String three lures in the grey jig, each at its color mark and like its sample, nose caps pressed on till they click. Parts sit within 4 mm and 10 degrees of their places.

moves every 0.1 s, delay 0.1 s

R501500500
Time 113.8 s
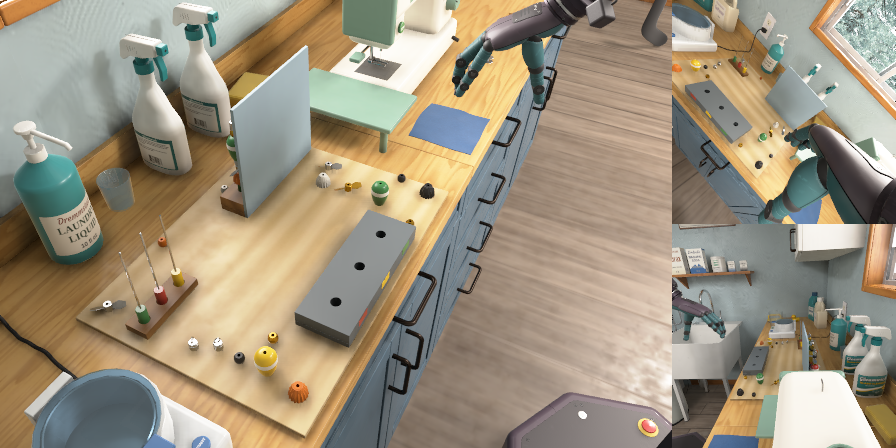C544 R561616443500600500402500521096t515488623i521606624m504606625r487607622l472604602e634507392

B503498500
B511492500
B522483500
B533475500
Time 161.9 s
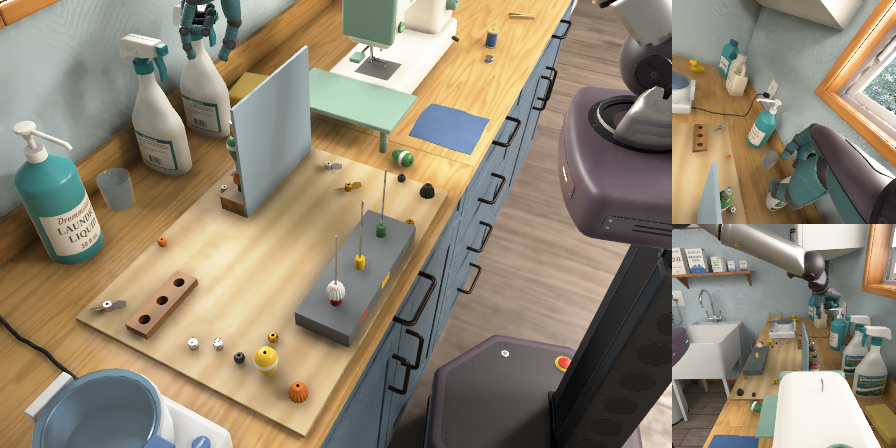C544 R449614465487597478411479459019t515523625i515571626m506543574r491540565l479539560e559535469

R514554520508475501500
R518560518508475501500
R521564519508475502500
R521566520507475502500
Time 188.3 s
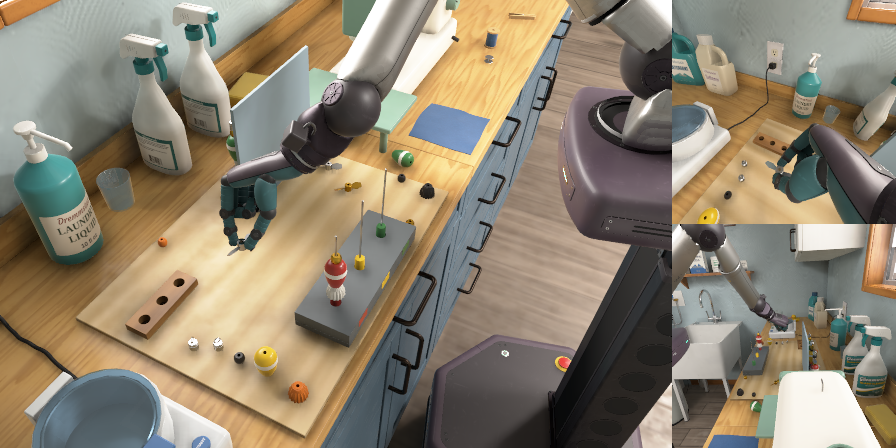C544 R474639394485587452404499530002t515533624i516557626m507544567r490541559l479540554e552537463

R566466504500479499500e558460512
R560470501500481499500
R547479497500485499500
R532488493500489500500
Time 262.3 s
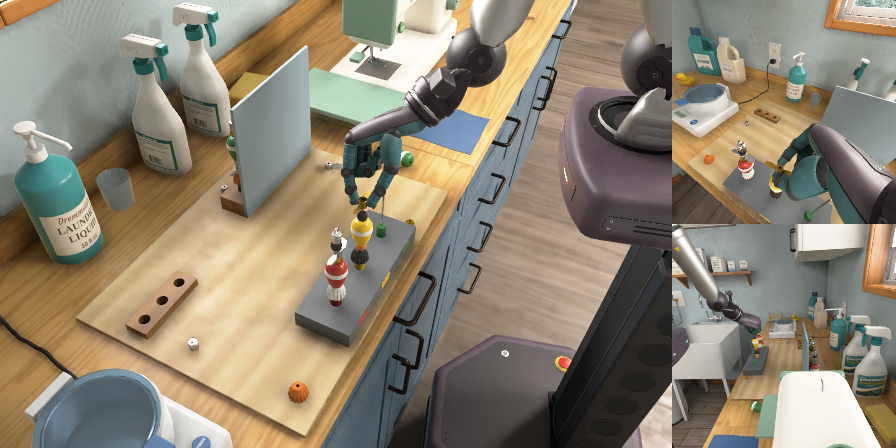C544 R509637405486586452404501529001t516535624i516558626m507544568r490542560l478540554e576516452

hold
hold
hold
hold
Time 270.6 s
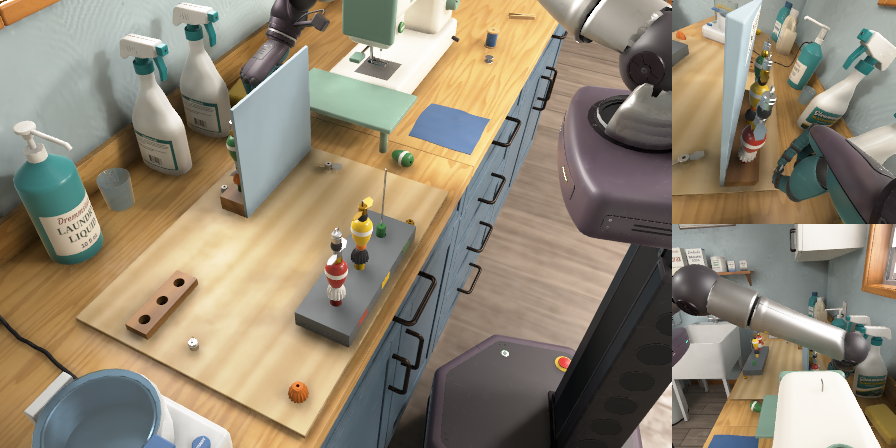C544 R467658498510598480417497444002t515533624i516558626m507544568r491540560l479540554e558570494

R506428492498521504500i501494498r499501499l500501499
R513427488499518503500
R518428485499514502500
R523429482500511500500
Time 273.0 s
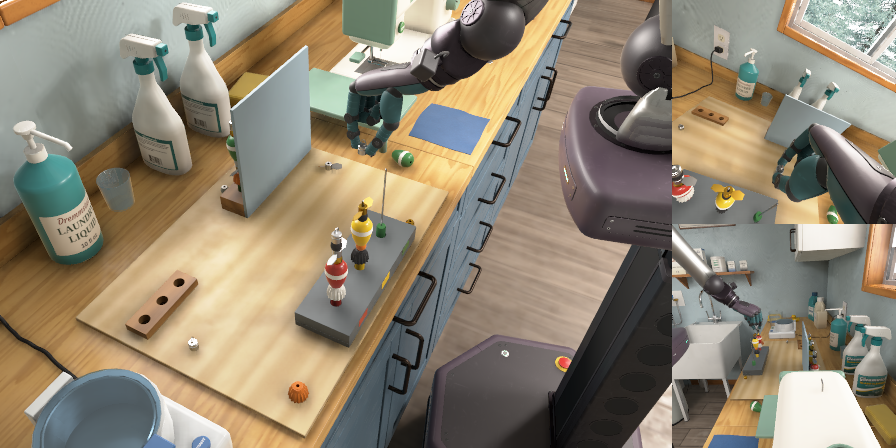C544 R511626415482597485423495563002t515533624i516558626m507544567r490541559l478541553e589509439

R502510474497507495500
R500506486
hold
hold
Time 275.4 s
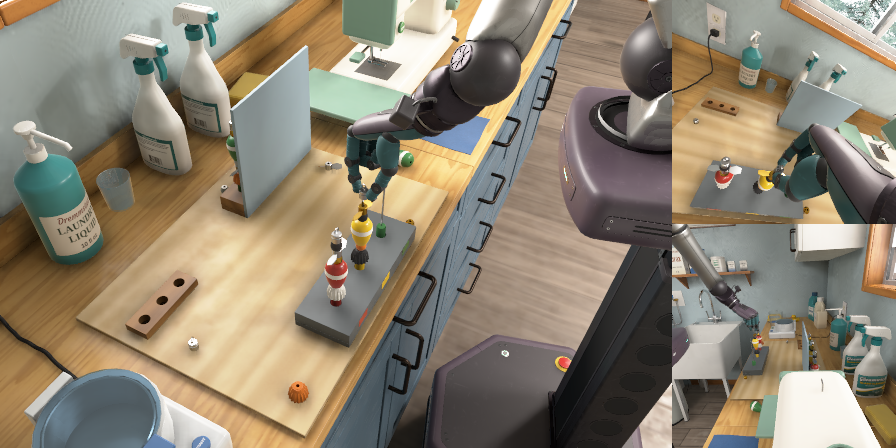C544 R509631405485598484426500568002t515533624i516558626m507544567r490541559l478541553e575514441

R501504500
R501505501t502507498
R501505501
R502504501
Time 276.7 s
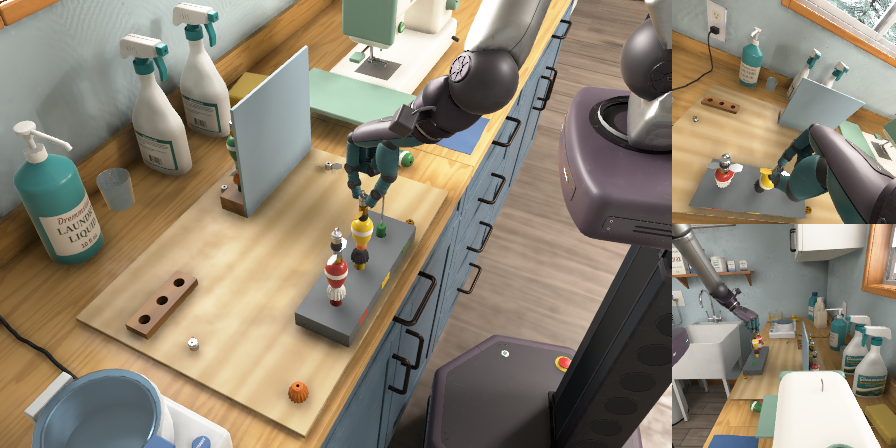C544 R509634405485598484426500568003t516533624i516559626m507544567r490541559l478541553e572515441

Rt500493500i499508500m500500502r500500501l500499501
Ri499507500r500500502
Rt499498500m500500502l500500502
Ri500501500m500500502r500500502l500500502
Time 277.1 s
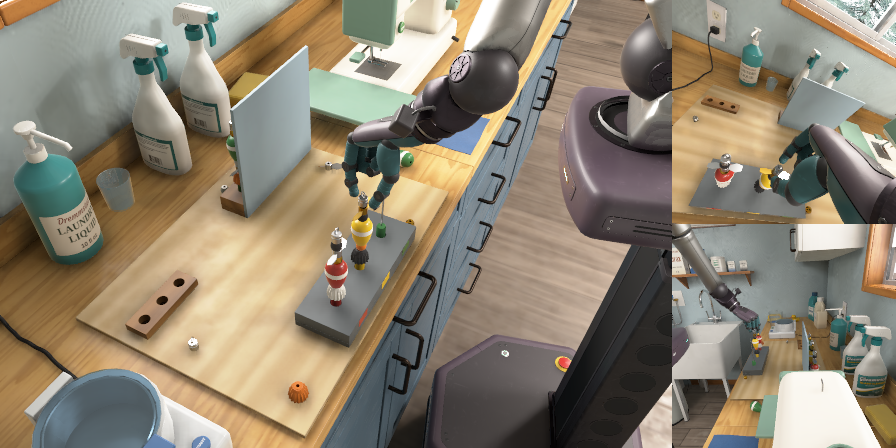C544 R509634405485598484426500568013t516527625i515566626m507544568r490541560l478540554e572515441

Rm500500502r500500502
Rm500500502r500500502l500500502
R501498501499500498500m499500502r500500502
R500496501497500493500m499500502r500500502l501500502
R498493502496500487500m500500502r500500502
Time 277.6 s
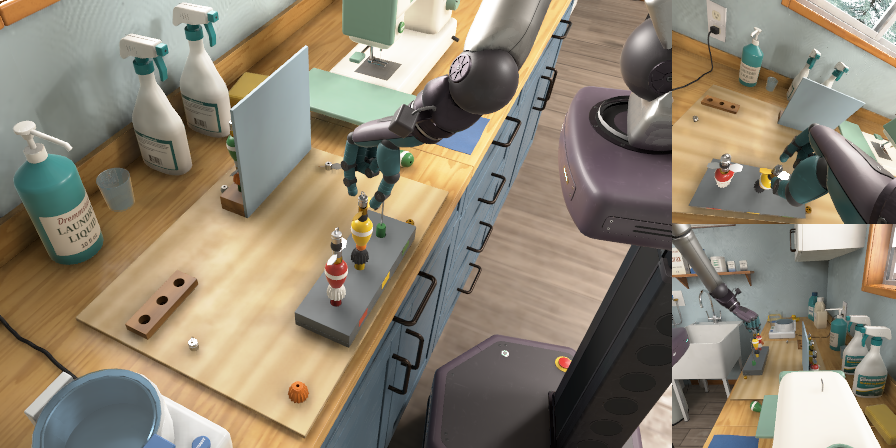C544 R509633405486598483426501568013t515527624i515567626m506544571r490541563l478540557e573515441

R497492503494499483500m500500502r500500502
R495492504494499481500m500500502l500499501
R492495506493498481500r500499501
R489497507493498481500
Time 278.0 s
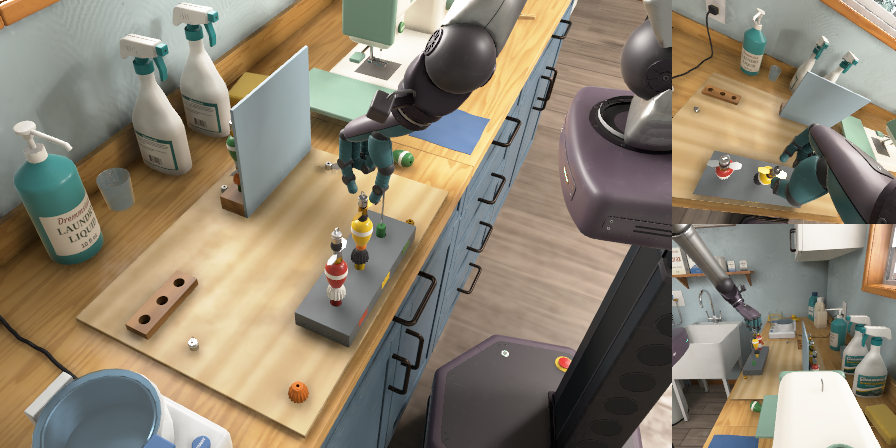C544 R509631406505597478428519567013t515527624i515567626m506543574r490541566l478539559e573516447

R488500509492497481500l501500501
R489503509492497481500
R491506507493496481500
R495507505494497484500
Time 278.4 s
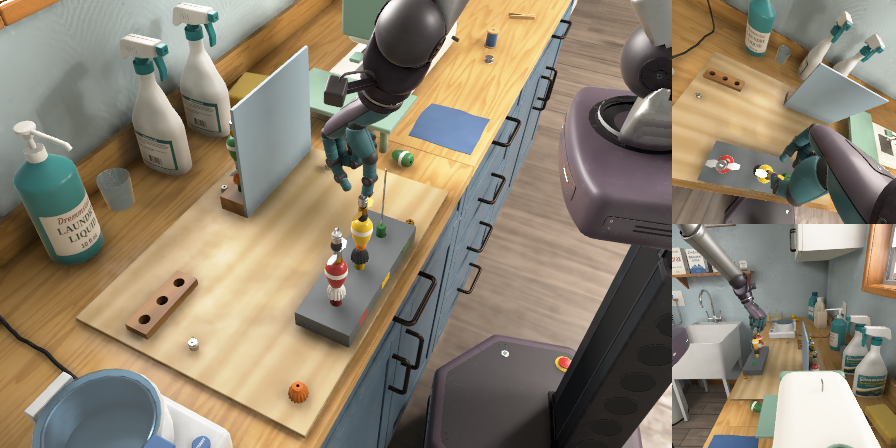C544 R505632408525592471432538563013t515527624i515567626m506543574r490540566l479539560e567522456

R497507502496498489500
R500506502
R501506501
R501506501
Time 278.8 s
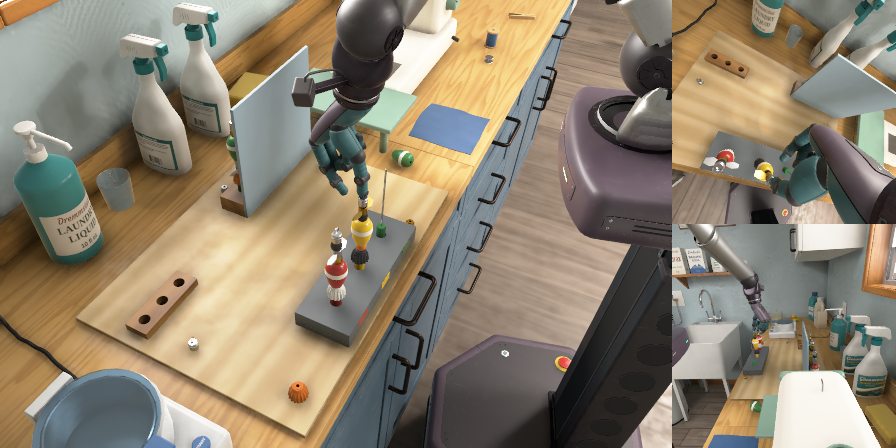C544 R505634408534588468435547560013t515527624i515567626m506543574r490540566l479539560e563526460

hold
hold
hold
Rt501504499
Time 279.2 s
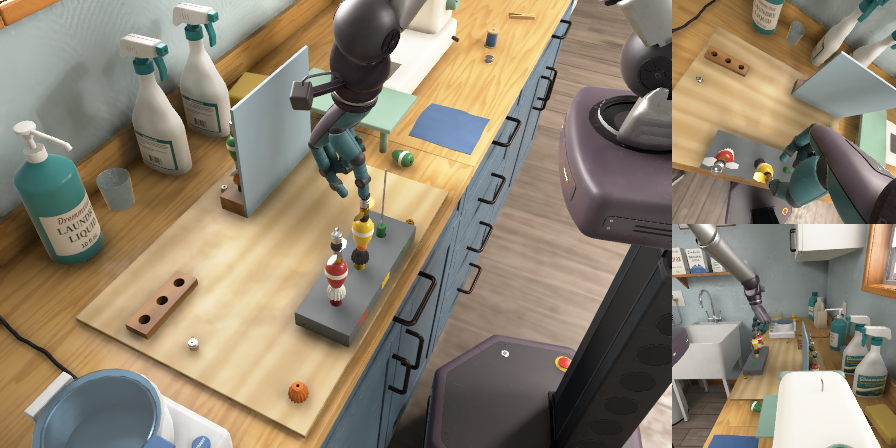C544 R505634408535588468435547560016t514524625i515567626m506543574r490540566l479539560e562527460

R502502500t501505499
Rt502506499
hold
Rt502507499
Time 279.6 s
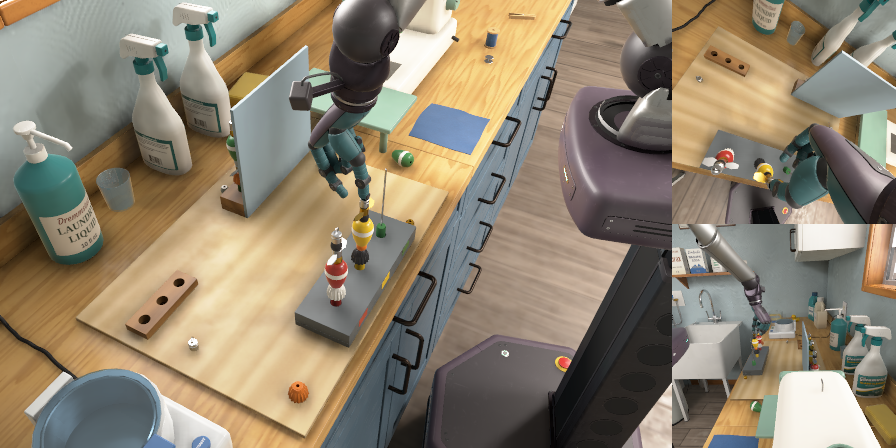C544 R505635408535588468435547560016t515524625i515567626m506543574r490540566l479539560e562527460

Rt501508499
hold
Rt501508499
hold
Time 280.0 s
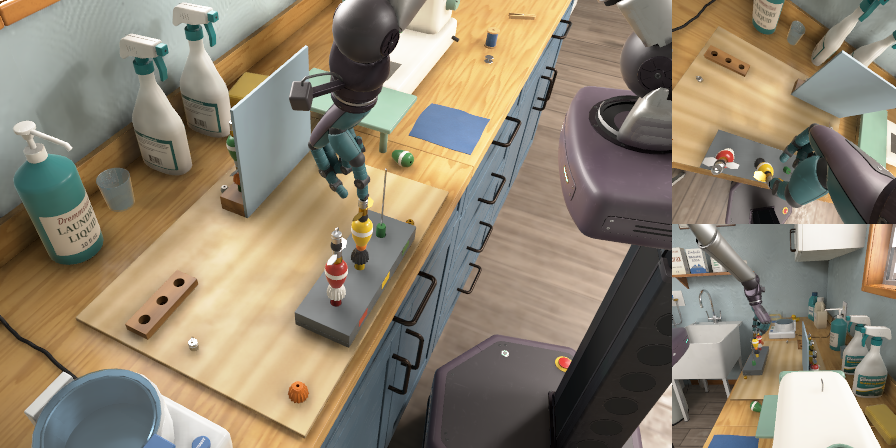C544 R505635408535588468435547560014t515526624i515567626m506543574r490540566l479539560e562527460

R502503501
hold
hold
Rt501508499
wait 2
R501497500
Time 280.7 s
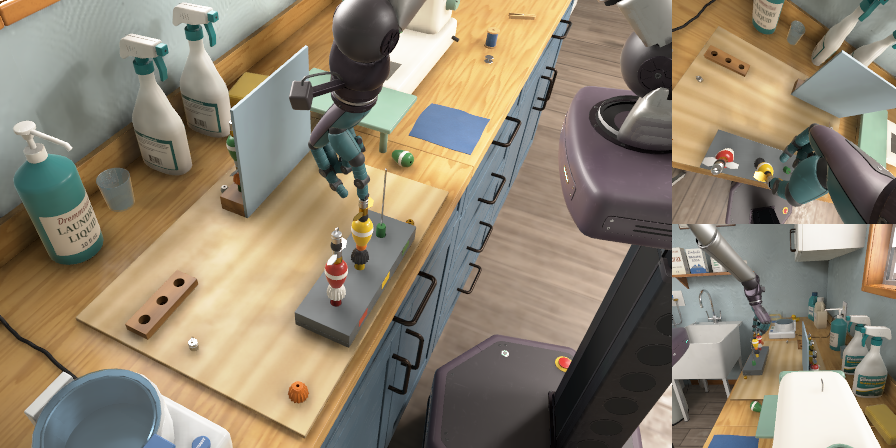C544 R505635408535588467435548560014t515526625i515567626m506543574r490540566l479539560e562527460

R501491499t501509498
R501486496501500502500
R500482489501500503500
R498477474501501506500t499496500
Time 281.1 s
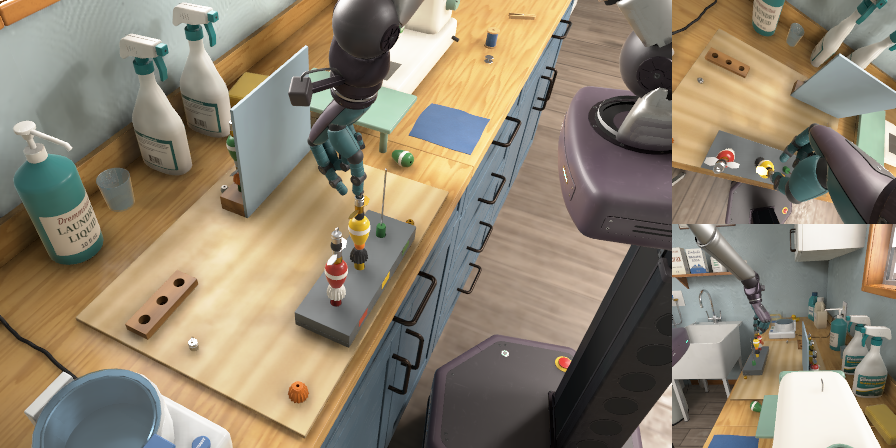C544 R505632407534589468435547560005t516534623i515567626m506543574r490540566l479539560e563526460

R494474457501502509500t499494501
R492474442502503512500t499494501
R492478431502503514500
R497491426502503515500
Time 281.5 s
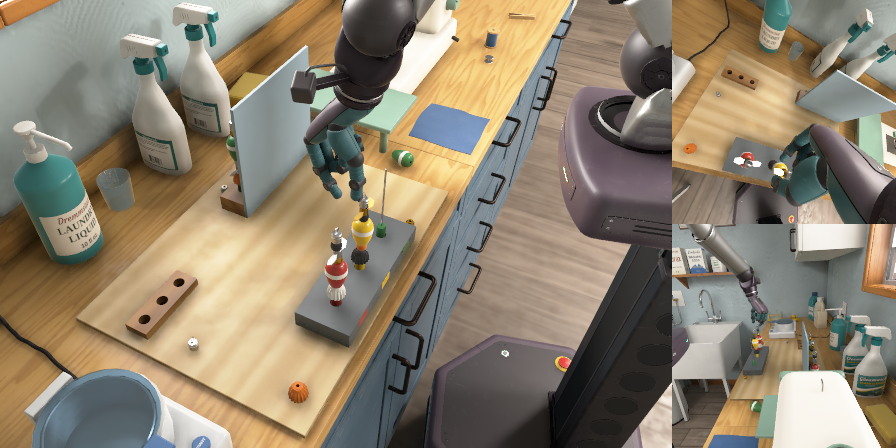C544 R502624393524592469432538562012t515528624i515567626m506543574r490540566l479539560e563523451

R503506426502503517500
R511525431502503517500
R516540438502503517500
R518553446502502517500t500499500
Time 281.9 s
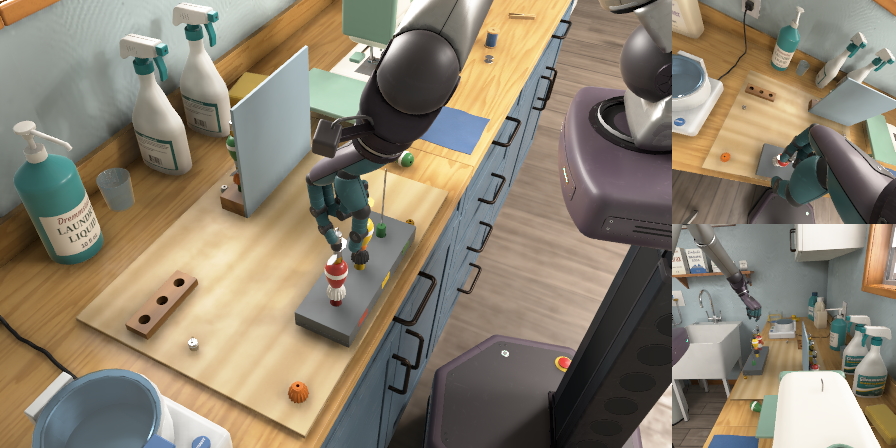C544 R503631369505596471428523566012t515528624i515567626m506543574r490540566l479539560e556524434

R514560454502502517500
R502562465502501518500
R487561476501501517500
R473556488501500516500
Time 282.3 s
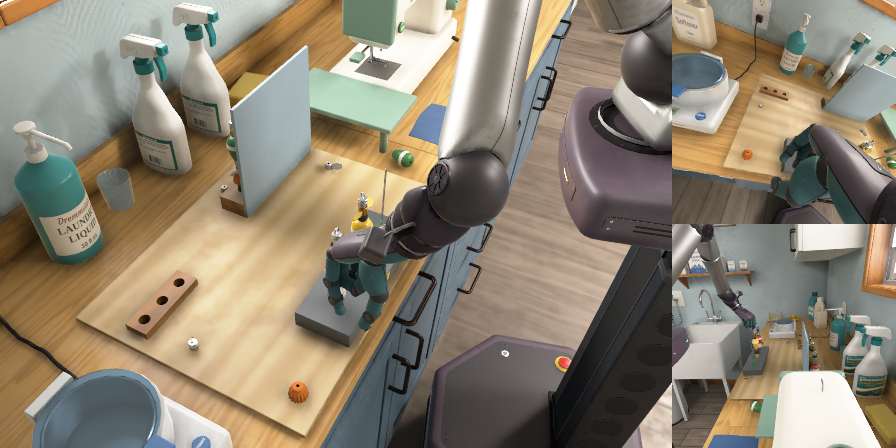C544 R502650358488596474426509567013t515527624i515567626m506543574r490540566l479539560e546533416

R465551496501500514500
R468542500501500510500
R476532500
R486520500500501504500
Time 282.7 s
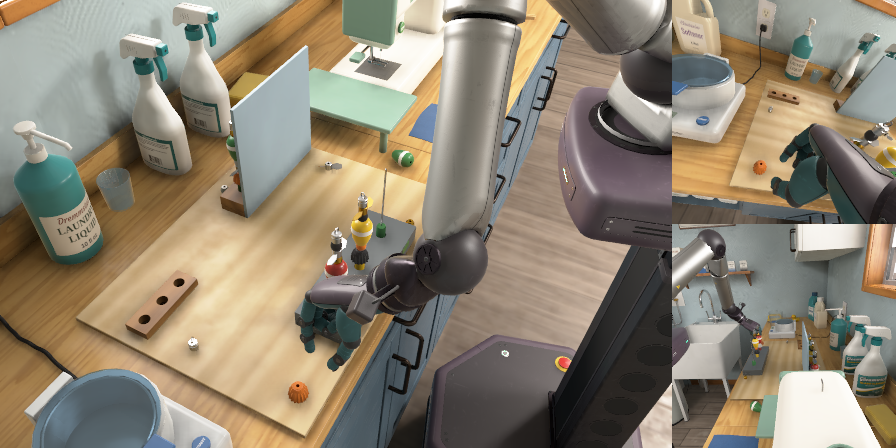C544 R493663357478594475426501567013t515527624i515567626m506543574r490540566l479539560e539545407

hold
hold
hold
R501499501500500500500
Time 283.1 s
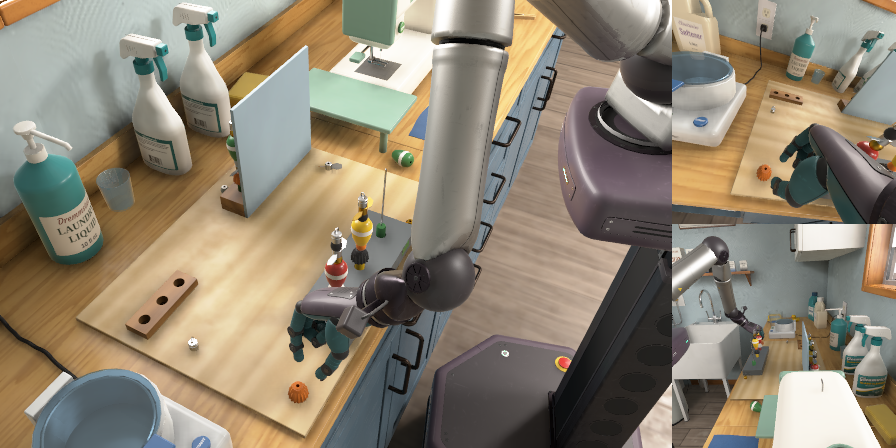C544 R491665357477594475426500567013t515527624i515567626m506543574r490540566l479539560e537547406

R501499501
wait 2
R498503499t500496500i500503499
R495509496
R492516493i500503500
R491521492
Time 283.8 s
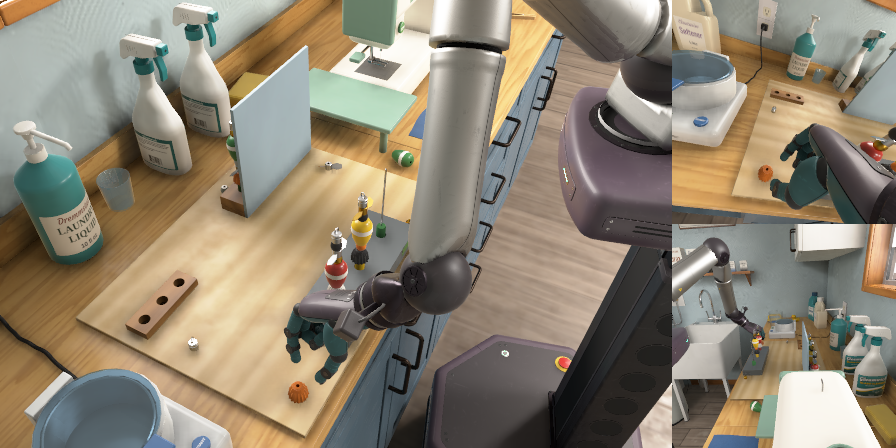C544 R490667356477594475426500567018t515524624i515570625m506544574r490540566l479539560e536550405

R492522493
R494520495
R497513496
R499507498
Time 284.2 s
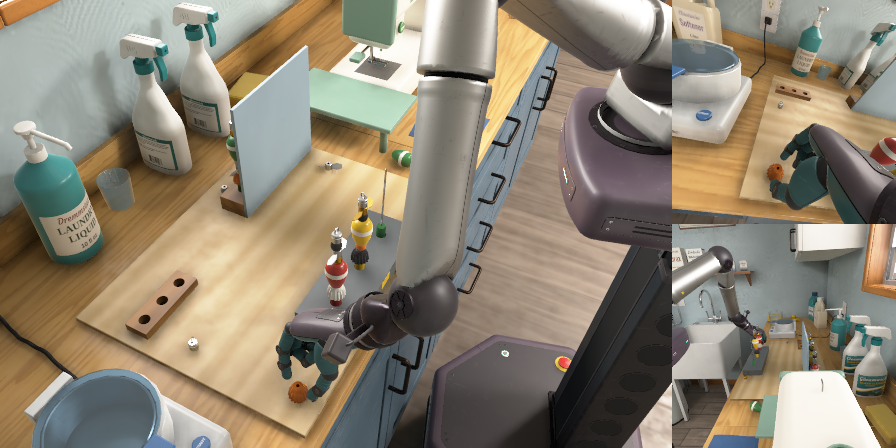C544 R488673354477594475426500567018t515523624i515570626m506544574r490540566l479539560e534556402

hold
hold
hold
Rt500504501i499494500
hold
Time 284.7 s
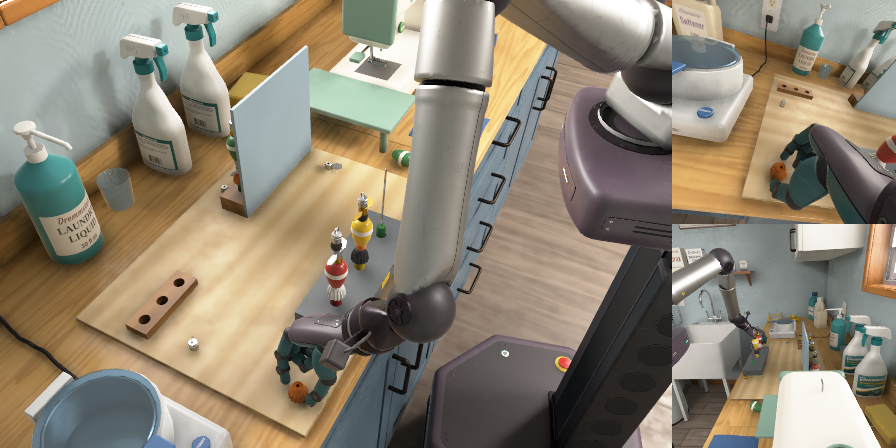C544 R487674354477594475426500567015t515525625i515568626m506544574r490540566l479539560e534556402

Rt500505500i500494500
Rt500506500i501493500
Rt500506500i501493500
Rt500503499i500496499
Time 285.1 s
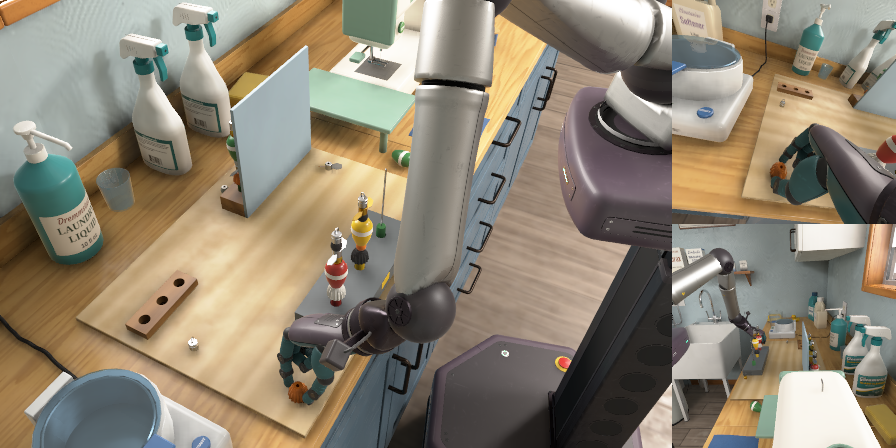C544 R487674354477594475426500567010t515528625i515563627m506544574r490540566l479539560e534556402

Rt501506498i501493497m500500498r500500498l500500498
Rm500500497r500500497
R502498501t501510498i501492498m500500497r500500497l500500497
R503492502t501509498m500500497r500500497
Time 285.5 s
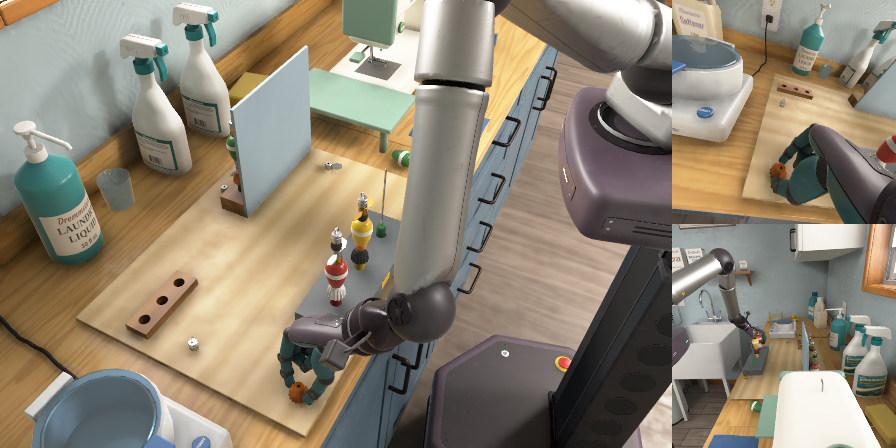C544 R487674354477594475426500567009t515529625i515563626m506544571r490540563l479539557e534556402

R508485503m500500497r500500497l501501498
R520477509m500500497l501501498
R535472515
R548470523m500500497r500501498l500500498
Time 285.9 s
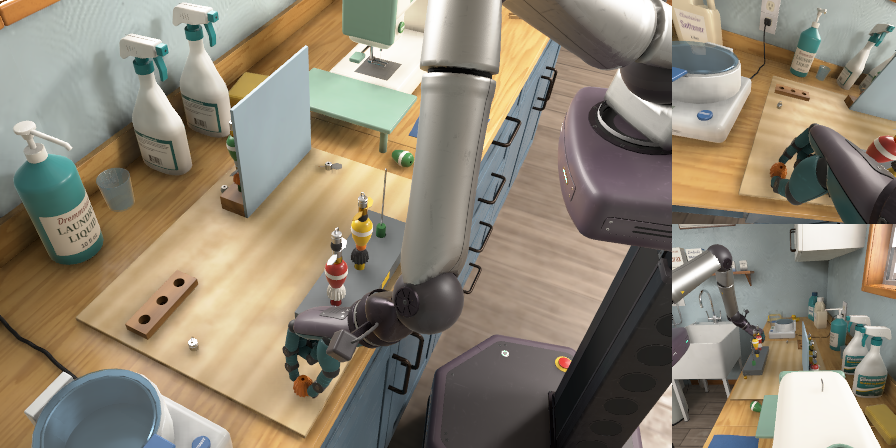C544 R492669355477594474426500567009t515529625i515563626m506544568r490540561l479540555e536551404

R556469530
R556467537
R552465544
R544462550
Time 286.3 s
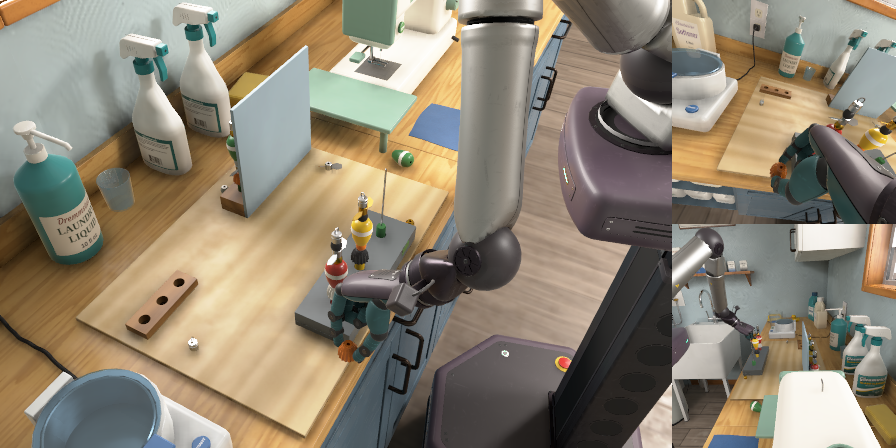C544 R508659365476594474426500567009t515529625i515563626m506544566r490541559l479540553e543538409

R538459554
R532458557e549451542
R529457559
R525457561
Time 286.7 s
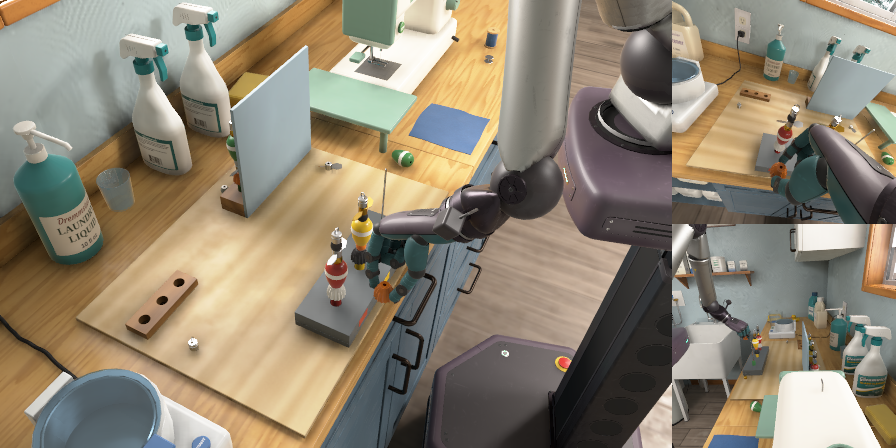C544 R519645384477594474426500567009t515529625i515563626m506544566r490541559l479540553e557523421

R523458563
R519460565
R517463566
R512469569
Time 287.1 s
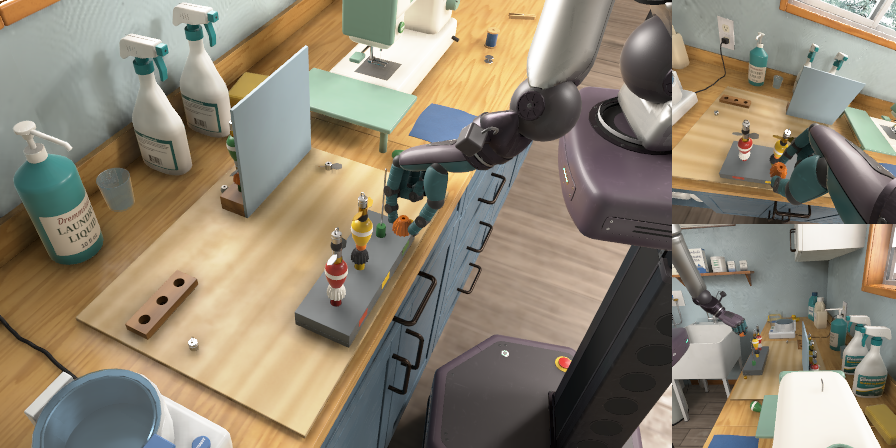C544 R524633403477594474426500567009t515529625i515563626m506544566r490541559l479540553e584510430

R506475570
R500483568
R495490561
R492498545
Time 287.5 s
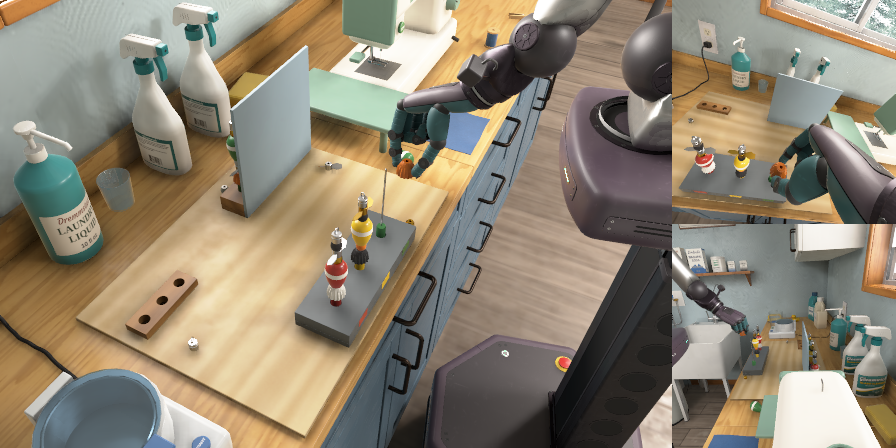C544 R524628421477594474426500567009t515529625i515563626m506544566r490541559l479540553e604506429

R491503528
hold
hold
hold
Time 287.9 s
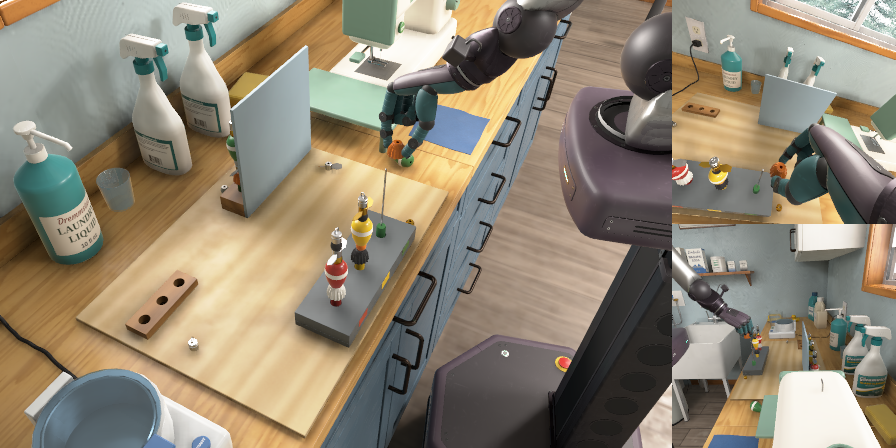C544 R522629428477594474426500567009t515529625i515563626m506544566r490541559l479540553e602506430

R500500501
hold
hold
hold
R498500496
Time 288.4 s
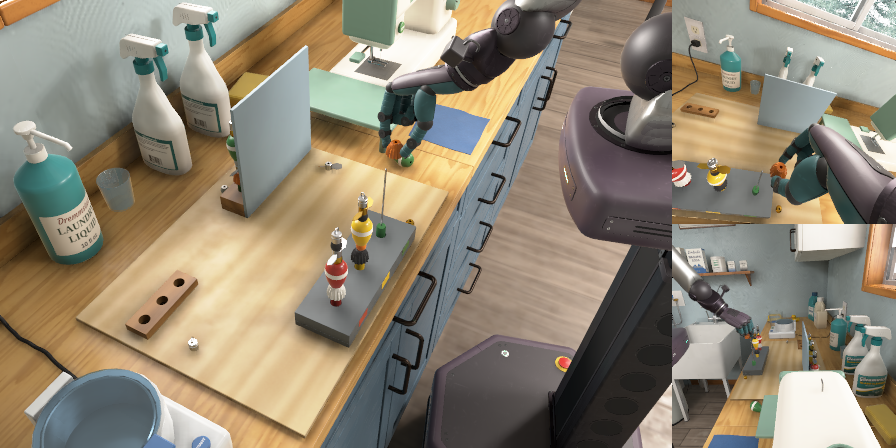C544 R522629428477594475426500567009t515529625i515563626m506544566r490541559l479540553e601506431

R495501491
R492503486
R491504486
R493505489
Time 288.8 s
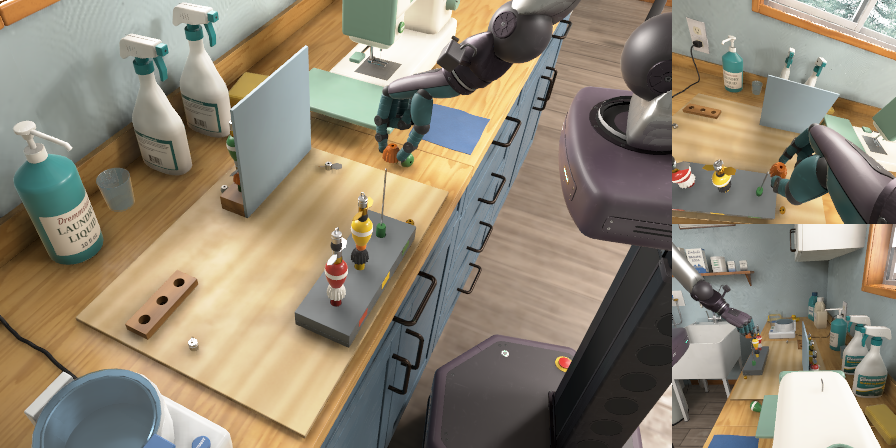C544 R519630424477594475426500567009t515529625i515563626m506544566r490541559l479540553e598507432

R496505494
R499507497
R500508499
R501511500
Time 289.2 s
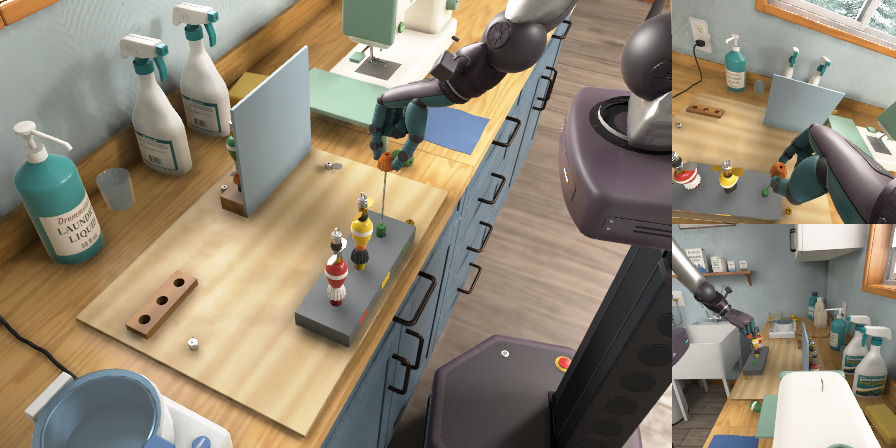C544 R518631423477594475426500567009t515529625i515563626m506544566r490541559l479540553e593507433

R501515501
R501525501
R501536501
R501545500
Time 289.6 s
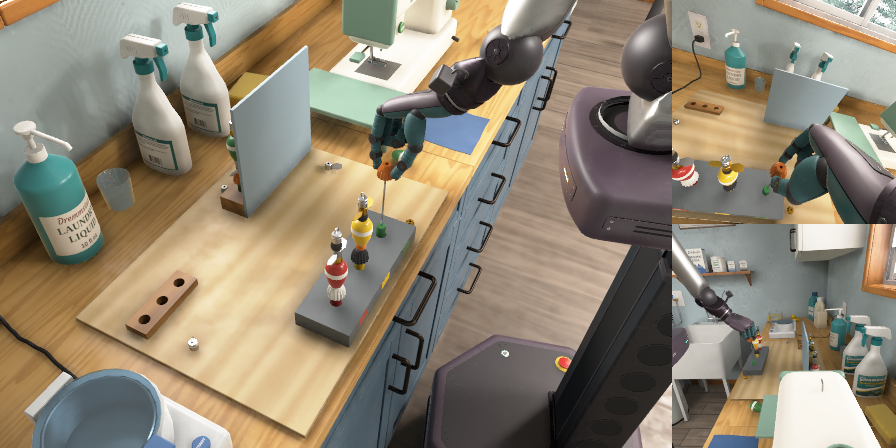C544 R518638423477594475426500567009t515529625i515563626m506544566r490541559l479540553e583510437

R501550500
R501551499e423548531
R501549499
R502541500
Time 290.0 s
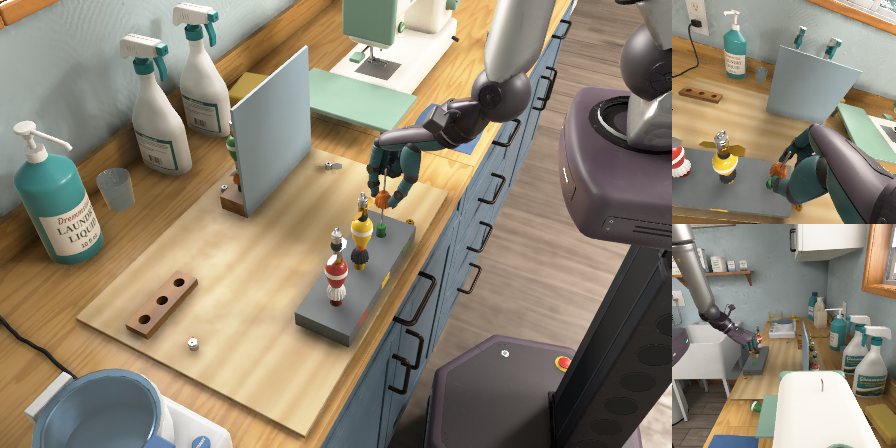C544 R518655423477594475426500567009t515529625i515563626m506544566r490541559l479540553e560523446

R502531500
R502518500
hold
hold
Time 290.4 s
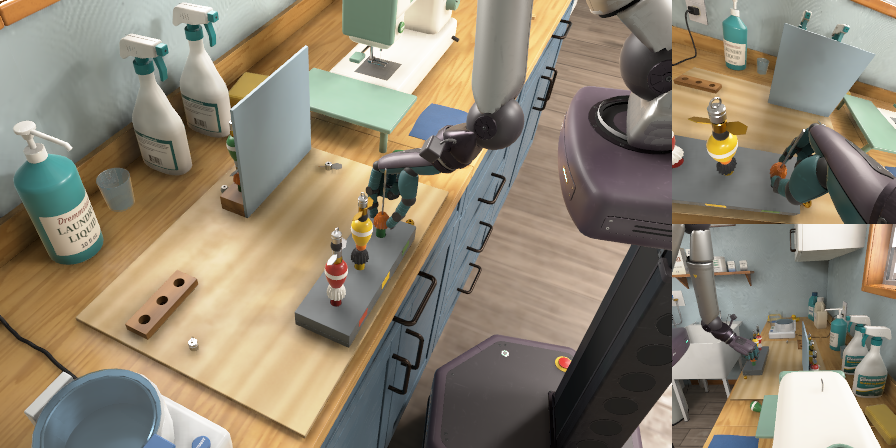C544 R518661423477594475426500567009t515529625i515563626m506544566r490541559l479540553e551532449

hold
R501500501
hold
Rt501506499i501493499r500501500
Rt500502500i500498500
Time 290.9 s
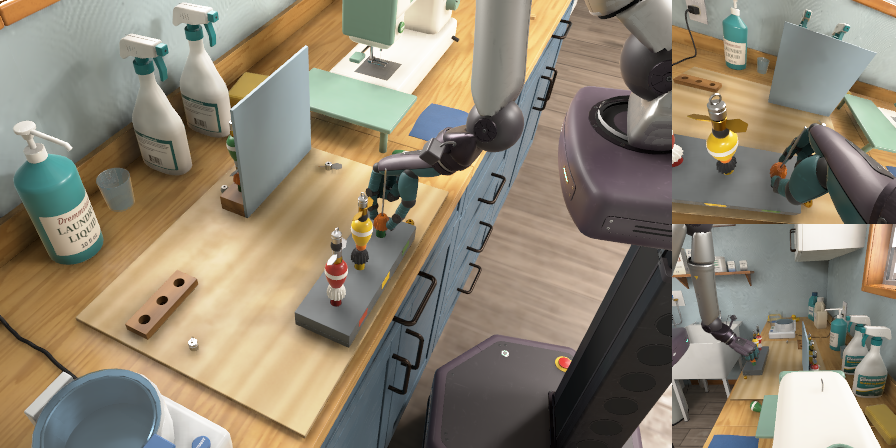C544 R518661423477594475426500567009t515529625i515563626m506544566r490541559l479540553e550532449

R502498501t500499500i500501500r500499500
R503493503t500497500i500503500r500499500
R506489506500502500500t500495499i500505499
R515485515499506501500t500493499i500508499m500499503r500500502l500500502
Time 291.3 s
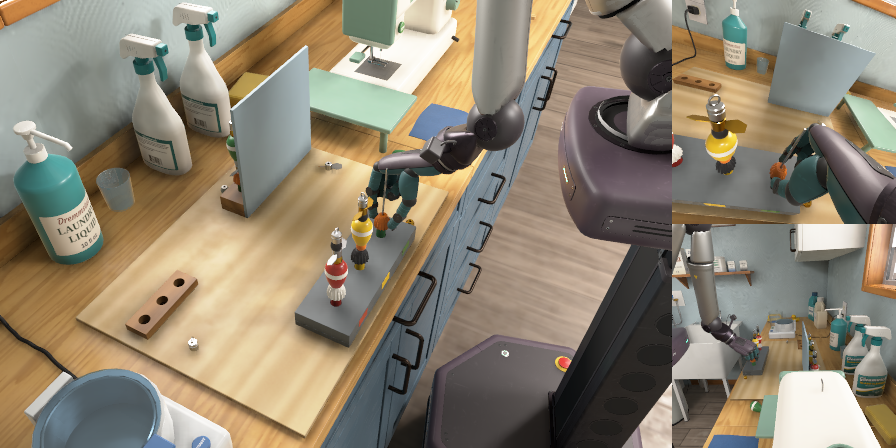C544 R519659424477594475427500568016t515524624i515567626m506544566r490541559l479540553e552530449

R524486525498512502500t500497500i500505499m500498504r500500504l500500503
R529491535497517503500m500498504r500500504l500500503
R527498542497521503500m500501505r500500504l500500503
R516505546497523504500
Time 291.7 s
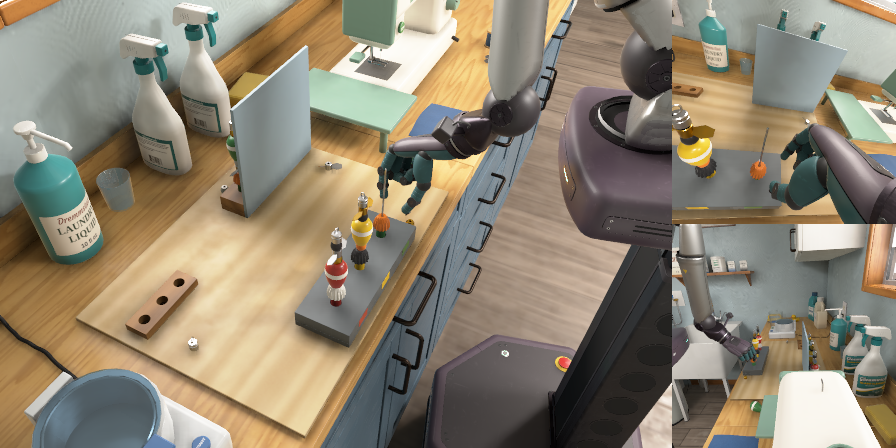C544 R526657432471593476437500578019t515522625i515571625m506542571r490540564l478540557e557528453

R503510548498524504500m500501503r500500502
R489512549498525504500i500499500l500500501
R479511549498525504500
R473510549498525504500t501501500l501499501e497512518
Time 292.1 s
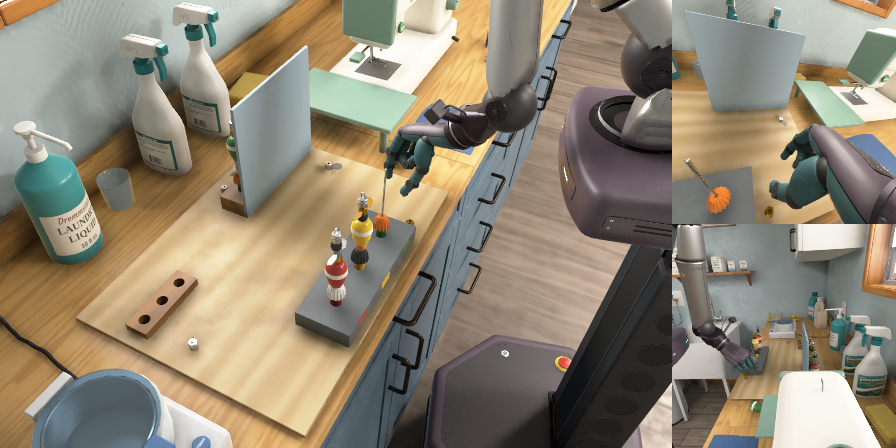C544 R524660447462591482459500591019t515522625i515571625m506543574r490540565l478540559e555532459

R470508548499524505500e497511515
R468507548499524505500t500501500e496511513
R467507547500524505500e494512509
R466508545500523504500e491514508
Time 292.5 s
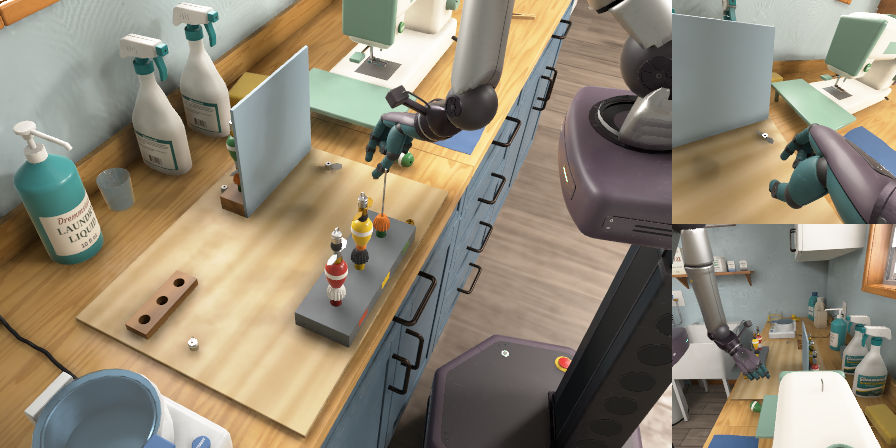C544 R512663463453588493486500599018t515523625i515570625m506543574r490540566l479539559e555535464

R467511540500521504500
R472512530500516503500
R479513520500511502500
R488509510
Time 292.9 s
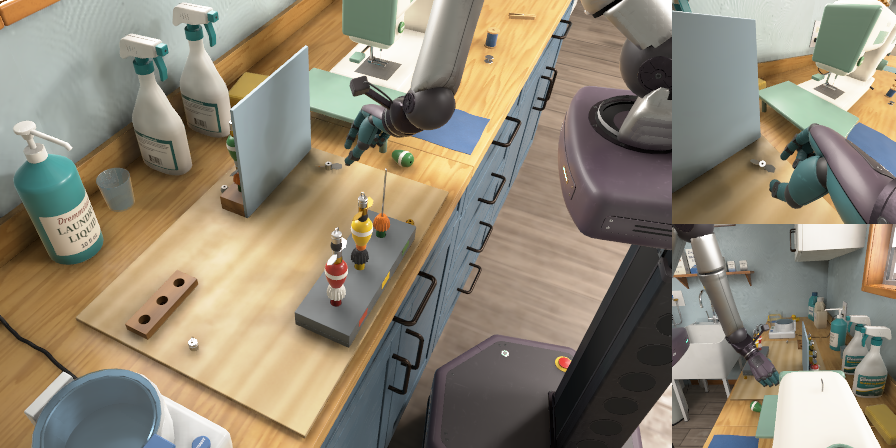C544 R504666473450587501503500600018t515523625i515570625m506543574r490540566l479539559e551540466

hold
R499502502
hold
hold
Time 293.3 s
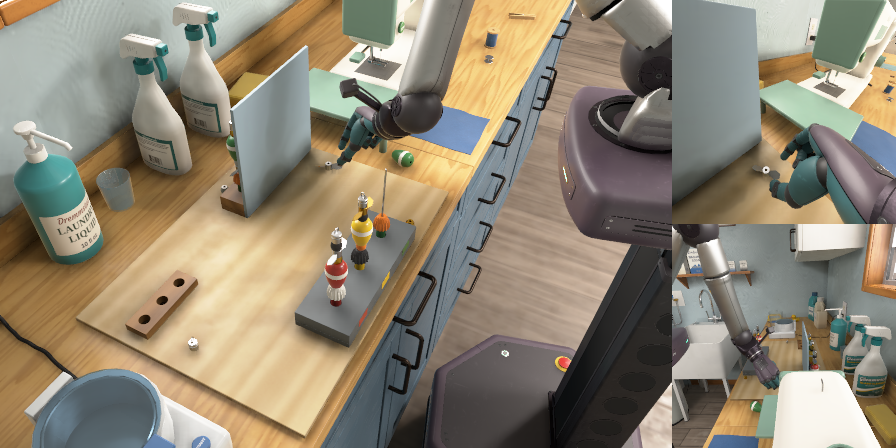C544 R503667474450587502504500600018t515523625i515570625m506543574r490540566l479539559e550542466

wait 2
R497502500t500506500i500496500
R494506501
R489511502i500496500
R486516502t500502499
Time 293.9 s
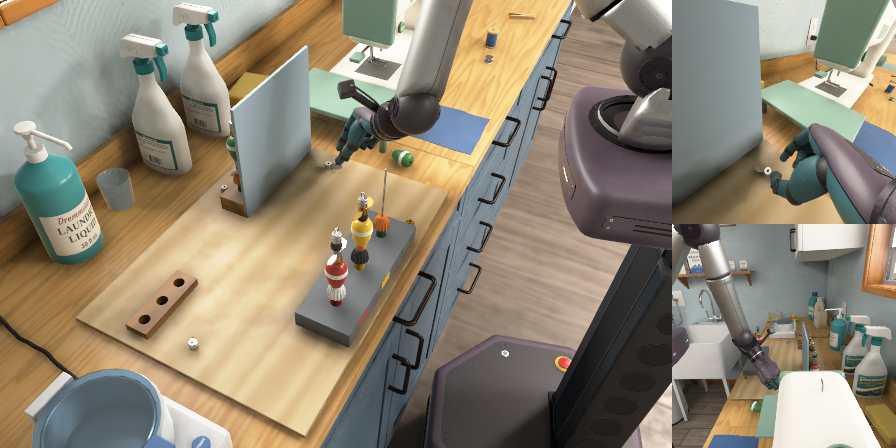C544 R500670474450587502504500600010t515529625i515566625m506543574r490540566l479539559e548543466

R486517502t500506498i500495499m500501498r500500498l500500499
R489515501t500502500i500499500m500501500r499500500l500500501
R494510501t500504499i500496499m500500499r500500499l500500499
Rm500500497r500500497l500500497
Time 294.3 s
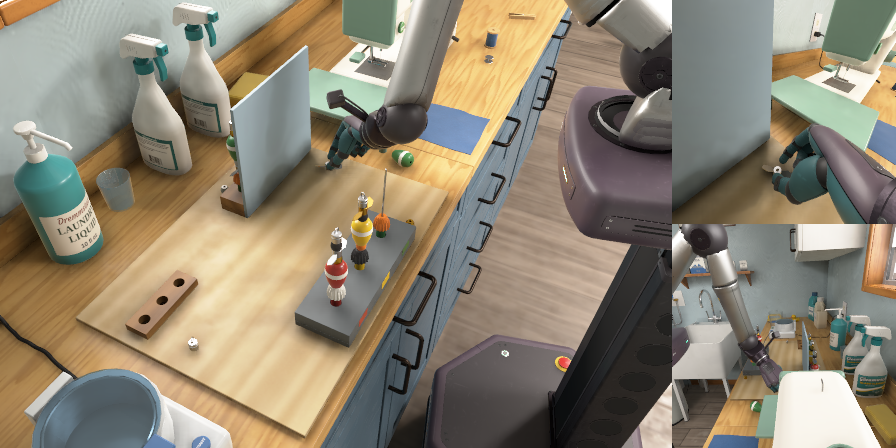C544 R497674474450587502504500600006t515533624i516564625m507544573r490540565l479539559e545548467

R500502500t500497501i500500501m500500501r500500501l500500501
Rl500500502
Rr500500502l500500502
Rr500500501
